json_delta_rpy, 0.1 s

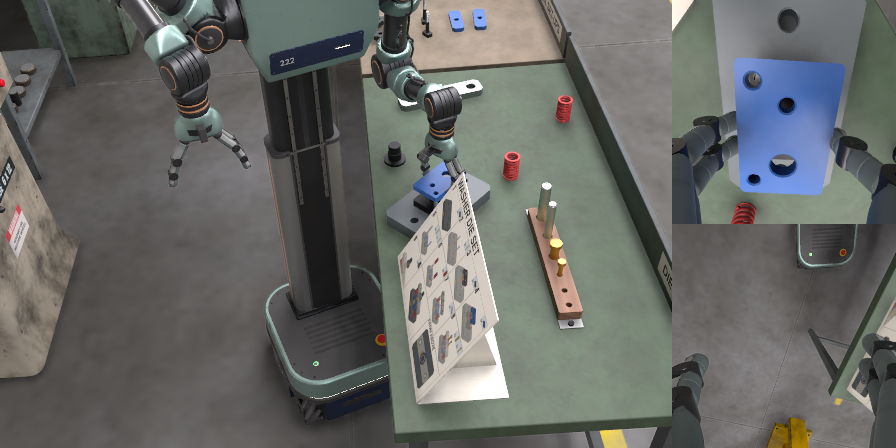R 398 -331 1360, 0 0 -100, 0 100 0, 126, tips 0 -75 146, 12 74 147, -12 74 147. L 288 241 1028, -1 -1 -100, -91 -41 1, 70, tips 0 45 145, 12 -43 147, -12 -43 147. Base. Camera 1628 -456 2358, -68 21 -70, 36 93 -7

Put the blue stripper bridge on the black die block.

{"left": {"position": {"x": -0.2, "y": 0.2, "z": -1.0}, "grip": 0.44}}
